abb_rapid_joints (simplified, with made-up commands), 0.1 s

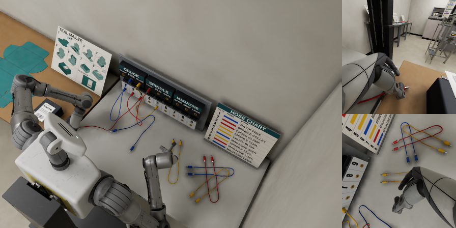R joints 4 29 -19 138 22 -98 141, 513 -219 131, 48 69 -55, 18 -68 -71, 11, tips 16 31 122, 18 70 123, 7 47 80, -11 43 71. L joints 48 62 -79 108 107 -98 -74, 339 379 24, -40 51 -76, 79 62 0, 11, tips 17 -31 122, 18 -71 124, 6 -47 80, -11 -43 71. Torso joints 775. Base. Camera -206 -545 1715, 50 22 -84, 52 -85 8
T_ROB_R: MoveAbsJ [3.9,29.3,-19.5,138.3,21.9,-97.9,141.0], v10, fine, tool0;
T_ROB_R: g_MoveTo 11.3;
T_ROB_R: Set_thumb [16.5,31.1,122.2];
T_ROB_R: Set_index [18.0,70.3,123.2];
T_ROB_R: Set_middle [6.6,46.9,80.0];
T_ROB_R: Set_ring [-10.7,43.2,71.2];
T_ROB_L: MoveAbsJ [47.5,62.3,-78.6,108.0,106.7,-97.8,-74.5], v10, fine, tool0;
T_ROB_L: g_MoveTo 11.1;
T_ROB_L: Set_thumb [16.5,-31.5,122.5];
T_ROB_L: Set_index [18.0,-70.9,124.1];
T_ROB_L: Set_middle [6.5,-46.6,79.9];
T_ROB_L: Set_ring [-10.7,-43.1,71.2];
Set_torso [774.7];
Set_base [0.0,0.0,0.0];

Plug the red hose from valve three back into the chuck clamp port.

T_ROB_R: MoveAbsJ [4.0,29.3,-19.5,138.2,21.9,-97.9,141.0], v10, fine, tool0;
T_ROB_R: g_MoveTo 11.1;
T_ROB_R: Set_thumb [16.3,31.1,122.2];
T_ROB_R: Set_index [18.1,70.2,123.2];
T_ROB_R: Set_middle [6.5,47.1,80.3];
T_ROB_R: Set_ring [-10.7,43.5,70.6];
T_ROB_L: MoveAbsJ [47.5,61.4,-78.6,105.3,105.8,-97.9,-76.2], v150, fine, tool0;
T_ROB_L: g_MoveTo 11.2;
T_ROB_L: Set_thumb [17.0,-31.6,122.5];
T_ROB_L: Set_index [18.1,-71.0,123.4];
T_ROB_L: Set_middle [6.3,-46.9,79.6];
Set_base [0.1,0.0,0.0];
